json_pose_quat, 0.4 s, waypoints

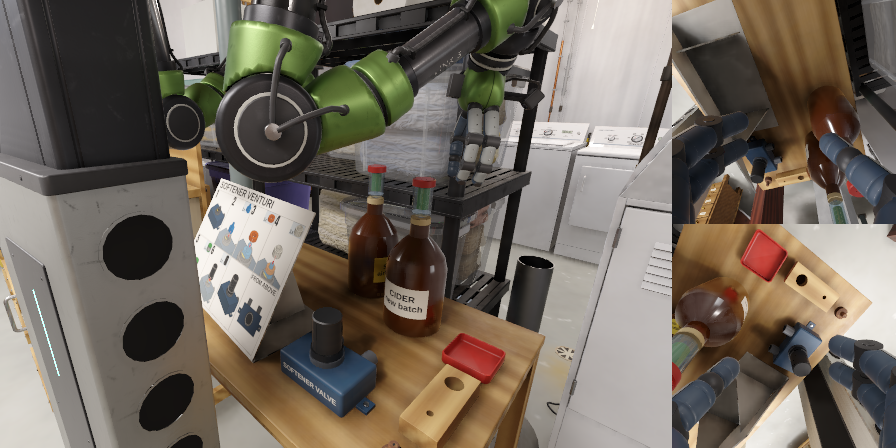R 283 -298 364, -13 7 -99, -84 -54 7, 70, tips 0 -44 145, 12 43 147, -12 43 147. L 432 161 402, -12 -15 -98, 82 -57 -1, 55, tips 0 37 145, 12 -36 147, -12 -35 147. Base. Camera -255 -447 453, 77 55 -32, 58 -81 1
{"right": {"position": [0.283, -0.298, 0.364], "rotation": [0.002, 0.875, -0.480, -0.072], "gripper": 0.070, "thumb": [0.000, -0.044, 0.145], "index": [0.012, 0.043, 0.147], "middle": [-0.012, 0.043, 0.147]}, "left": {"position": [0.432, 0.161, 0.402], "rotation": [0.037, 0.881, 0.464, -0.087], "gripper": 0.055, "thumb": [0.000, 0.037, 0.145], "index": [0.012, -0.036, 0.147], "middle": [-0.012, -0.035, 0.147]}, "base": [0.000, 0.000, 0.000]}

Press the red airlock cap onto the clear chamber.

{"done": true}
